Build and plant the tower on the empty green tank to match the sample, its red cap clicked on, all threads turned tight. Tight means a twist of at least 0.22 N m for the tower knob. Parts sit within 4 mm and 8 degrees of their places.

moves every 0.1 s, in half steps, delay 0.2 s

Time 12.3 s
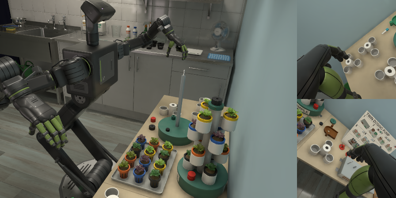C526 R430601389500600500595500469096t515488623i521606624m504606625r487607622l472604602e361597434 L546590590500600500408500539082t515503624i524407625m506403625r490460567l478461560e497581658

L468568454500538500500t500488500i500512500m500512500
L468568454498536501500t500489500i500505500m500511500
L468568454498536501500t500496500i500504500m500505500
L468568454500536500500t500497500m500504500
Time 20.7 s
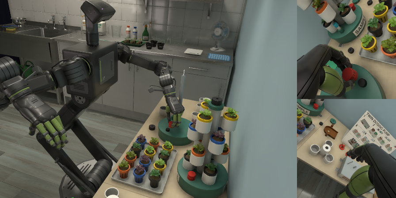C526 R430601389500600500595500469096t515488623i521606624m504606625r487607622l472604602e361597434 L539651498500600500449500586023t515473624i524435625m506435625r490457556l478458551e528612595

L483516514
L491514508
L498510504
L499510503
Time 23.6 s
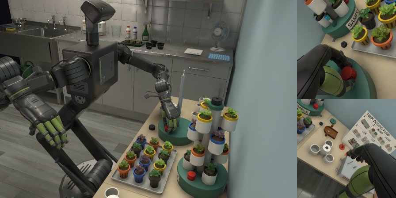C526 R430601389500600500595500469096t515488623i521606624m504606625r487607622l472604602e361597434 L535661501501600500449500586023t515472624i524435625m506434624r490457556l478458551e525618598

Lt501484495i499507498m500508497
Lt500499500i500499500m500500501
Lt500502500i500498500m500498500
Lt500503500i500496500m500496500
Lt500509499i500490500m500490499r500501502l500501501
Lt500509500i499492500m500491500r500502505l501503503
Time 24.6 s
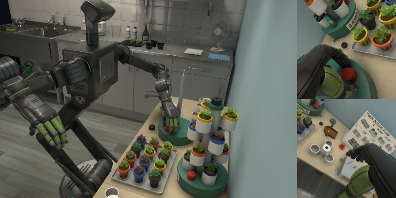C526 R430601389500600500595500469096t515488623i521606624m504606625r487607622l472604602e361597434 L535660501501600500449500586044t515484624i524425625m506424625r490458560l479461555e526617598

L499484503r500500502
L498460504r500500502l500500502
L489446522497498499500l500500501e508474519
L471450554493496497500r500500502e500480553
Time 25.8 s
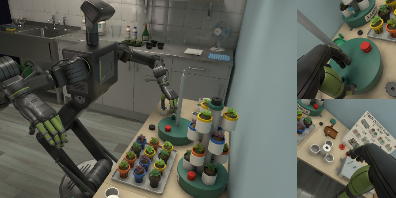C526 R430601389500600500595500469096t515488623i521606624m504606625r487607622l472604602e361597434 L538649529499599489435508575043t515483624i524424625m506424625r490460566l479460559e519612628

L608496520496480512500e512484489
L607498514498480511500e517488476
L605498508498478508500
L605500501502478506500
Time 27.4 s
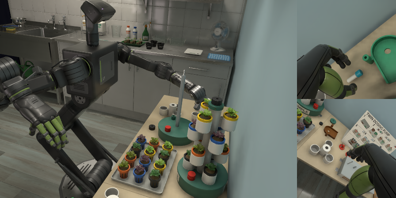C526 R430601389500600500595500469096t515488623i521606624m504606625r487607622l472604602e361597434 L595665510502600507405500530043t515483624i524424625m506424625r490460566l479460559e528608578

hold
hold
L499498503t500495500i500504500m500504500
hold
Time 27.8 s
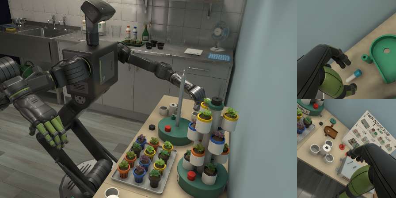C526 R430601389500600500595500469096t515488623i521606624m504606625r487607622l472604602e361597434 L594666510502600507405500531043t515483624i524424625m506424625r490460566l479460559e528609578

Li500504500m500504500
Lt500497500i500504500m500504500
Lt500497500i500504500
Lt500497500m500504500
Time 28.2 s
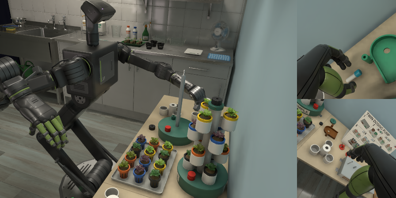C526 R430601389500600500595500469096t515488623i521606624m504606625r487607622l472604602e361597434 L594666510502600507405500531034t515478624i524429625m506428625r490460566l479460559e528609578

Lt500501500i500499500m500499500l500501500
Lt500494499i500503500m500502500r500500499
Lt500498500i500501500r500500501
Lt500493499i500503500m500503500r500500499
L501500502t500502500i500499500m500499500r500500501
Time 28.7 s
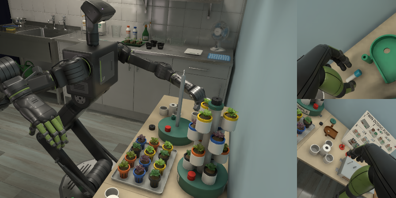C526 R430601389500600500595500469096t515488623i521606624m504606625r487607622l472604602e361597434 L594666510502600507405500531029t515475624i524432625m506431625r490460566l479461559e528609578

L506516498t500495499i500503499m500502499r500500499
L510534493t500502501i500499500m500500501r500500501
L509538496503500501500t500502501m500500501
L506534498
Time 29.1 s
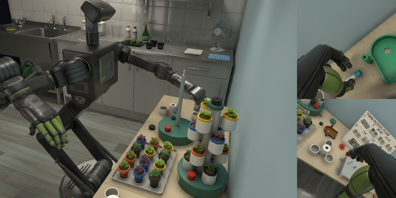C526 R430601389500600500595500469096t515488623i521606624m504606625r487607622l472604602e361597434 L595667510502600507405500531024t515472623i524434625m506433624r490460566l479461559e527609577

L503530501
L499524503
L498514501
L498504501
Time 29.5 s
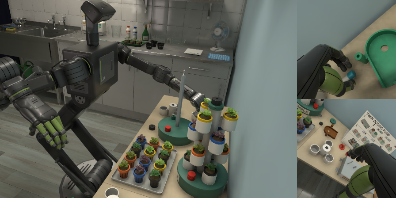C526 R430601389500600500595500469096t515488623i521606624m504606625r487607622l472604602e361597434 L597675509502600508405499531025t515473624i524433625m506433625r490460566l479461559e525612571

hold
hold
Lt500495500i500503501m500505500
hold
Lt500495500i500504500m500505500
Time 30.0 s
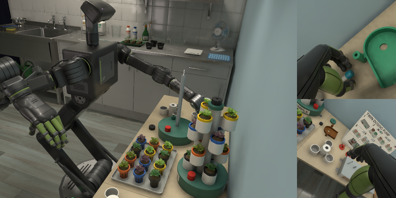C526 R430601389500600500595500469096t515488623i521606624m504606625r487607622l472604602e361597434 L597677509502600508405500531025t515474624i523433625m506433625r490460566l479461559e525613570

Lt500496500i500507500m500505500
Lt500496500m500505500
Lt500501500i500506500m500501500
Lt500497499i500503499m500502499
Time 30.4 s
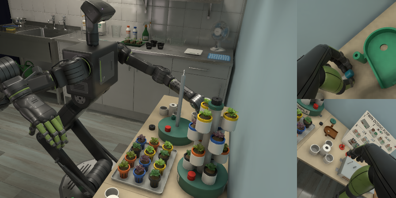C526 R430601389500600500595500469096t515488623i521606624m504606625r487607622l472604602e361597434 L597677509503600508405500531016t515469624i523437626m506438626r490460566l479461559e525613570

Lt500492498i500504498m500504498r500500498
Lt501487497i499505498m500505498r500500497l501500498
Lt502486496i499506498m499506497r500500497
Lr500500497l501499497
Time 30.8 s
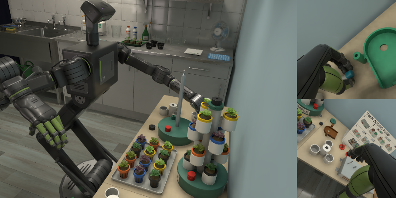C526 R430601389500600500595500469096t515488623i521606624m504606625r487607622l472604602e361597434 L597677508503600508405500531014t515469625i524440626m507440626r490460566l479461559e525613570

Lr500500497
Li499507498m500506498r500500497l500500497
hold
Lr500500497l500500498
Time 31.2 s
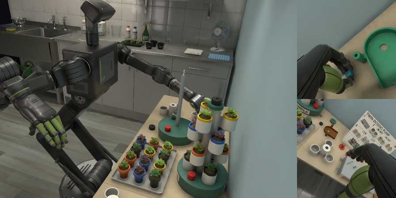C526 R430601389500600500595500469096t515488623i521606624m504606625r487607622l472604602e361597434 L597677508503600508405500531011t515467624i524440626m506441625r490460562l479461556e525613570

hold
L498498504r500499497l500499498
L498476501
L498446501497500499500
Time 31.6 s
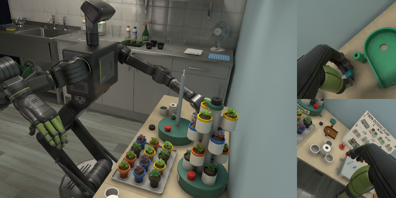C526 R430601389500600500595500469096t515488623i521606624m504606625r487607622l472604602e361597434 L597677509503600508405500531011t515467624i524440626m506441625r491460559l479461554e525613570

L493422505491496501500r499499499l500499499
L486414515486494505500e522470553
L477432523478490507500
L470456530472486509500r500499499l500499499
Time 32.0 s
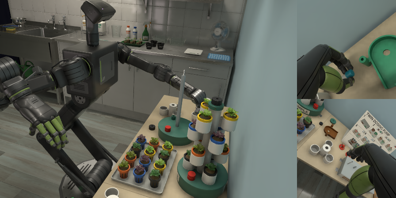C526 R430601389500600500595500469096t515488623i521606624m504606625r487607622l472604602e361597434 L596667508502600505404500530011t515467624i524440626m506441625r490459557l479460552e527610575

L467472533470486509500
L467476530467486508500
L467480530466486506500
L465482531467486505500
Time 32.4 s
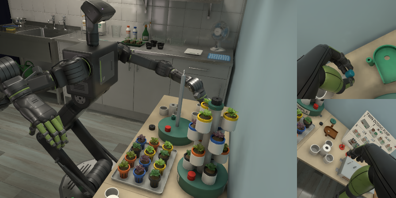C526 R430601389500600500595500469096t515488623i521606624m504606625r487607622l472604602e361597434 L590656513497599486402500521011t515467624i524440626m506441625r490458556l478458551e529609592

L465482531467486505500
L467484530467486505500
L467484530468486503500e474518564
L464484529467484501500
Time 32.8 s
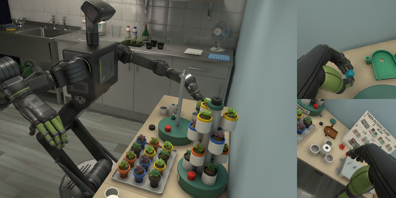C526 R430601389500600500595500469096t515488623i521606624m504606625r487607622l472604602e361597434 L583652518497592461400500510011t515467624i524440626m506441625r490458556l478458551e525615608

L464484529467484501500
L464486529467486501500
L466486528466486499500
L466486528467486498500
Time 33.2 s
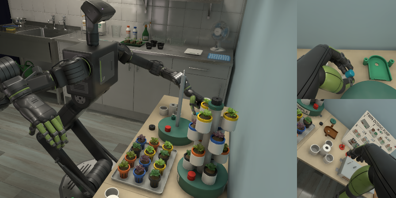C526 R430601389500600500595500469096t515488623i521606624m504606625r487607622l472604602e361597434 L575648524502580440400500498011t515467624i524440626m506441625r490458556l478458551e518620621

L466486528467486498500
L466486528466486496500
L464488529467486494500
L464488529467484494500e441532531
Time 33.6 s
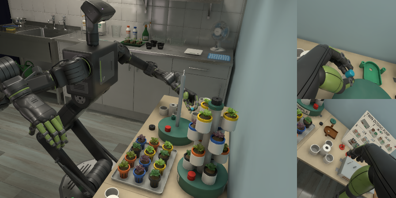C526 R430601389500600500595500469096t515488623i521606624m504606625r487607622l472604602e361597434 L568644529510563423401500487011t515467624i524440626m506441625r490458556l478458551e508626632

L465488526467484494500
L466488525468486493500
L466494525467486491500
L468500524469486490500
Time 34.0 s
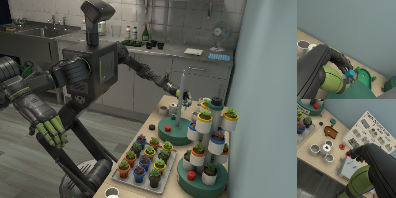C526 R430601389500600500595500469096t515488623i521606624m504606625r487607622l472604602e361597434 L560640534522541412403500476011t515467624i524440626m506441625r490458556l478458551e495633639

L475520520476488492500
L484536516484490494500e425546479
L494530509491494497500
L499512503
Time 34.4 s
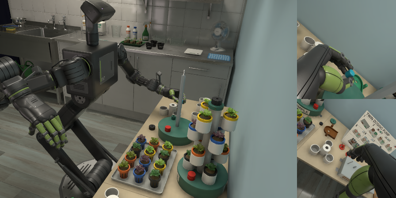C526 R430601389500600500595500469096t515488623i521606624m504606625r487607622l472604602e361597434 L554640539533520408406500467011t515467624i524440626m506441625r490458556l478458551e477645638

hold
hold
hold
hold
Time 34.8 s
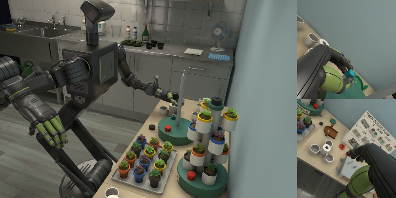C526 R430601389500600500595500469096t515488623i521606624m504606625r487607622l472604602e361597434 L553644540535515408407500464011t515467624i524440626m506441625r490458556l478458551e471648636

L503502501
hold
L503500501
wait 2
L494504492495500511500
L486508483490500521500
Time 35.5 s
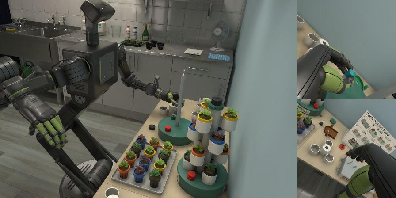C526 R430601389500600500595500469096t515488623i521606624m504606625r487607622l472604602e361597434 L553644539535515408407500464011t515467624i524440626m506441625r490458556l478458551e471648636

L484508480488500525500
L483508482488502525500
L483508482490502524500
L487510485490500521500t503488496i498508497m500505498r500499500
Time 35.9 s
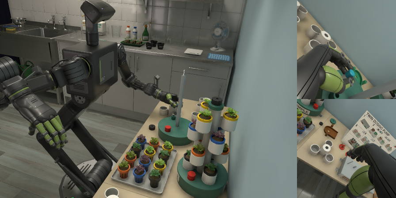C526 R430601389500600500595500469096t515488623i521606624m504606625r487607622l472604602e361597434 L550645536534514407408487464011t515467624i524440626m506441625r490458556l478458551e472649635

L494510492492500517500
L501512497495500511500
L503510501499500506500e504496502
L504508502499500503500e504496502
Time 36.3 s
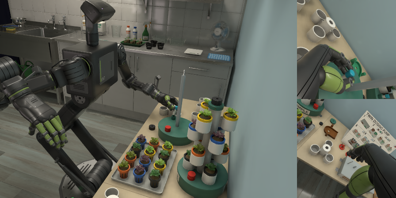C526 R430601389500600500595500469096t515488623i521606624m504606625r487607622l472604602e361597434 L547647533531513406411470466011t516467624i524440625m506441625r490457556l478458551e473650633

L505504504e502498503
L505504504
L505502504501500497500
L504502502501500494500
